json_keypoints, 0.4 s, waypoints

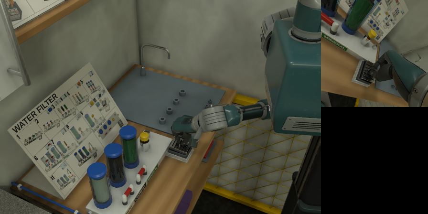R 331 -177 64, 4 -19 -98, 90 -42 12, 0, tips 15 38 124, 17 52 126, 6 45 63, -10 42 56, -22 41 51. Base. Camera 282 708 962, 10 -76 -64, -99 -12 -2
{"arm": {"points": [325.4, -154.8, 181.6, 321.6, -172.9, 62.6, 339.6, -181.4, 65.0], "thumb": [15.1, 38.0, 124.1], "index": [16.8, 51.9, 125.5], "middle": [6.3, 44.7, 63.4], "ring": [-10.3, 41.8, 56.2], "little": [-21.7, 41.0, 51.4]}, "base": [0.0, 0.0, 0.000]}

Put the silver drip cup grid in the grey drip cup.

{"arm": {"points": [335.3, -155.6, 180.5, 324.3, -168.9, 61.4, 342.4, -177.5, 62.3], "thumb": [16.5, 48.5, 120.4], "index": [18.5, 40.9, 121.4], "middle": [6.3, 44.2, 63.5], "ring": [-10.0, 41.7, 56.6], "little": [-21.3, 41.0, 51.4]}, "base": [-0.2, -0.1, 0.000]}
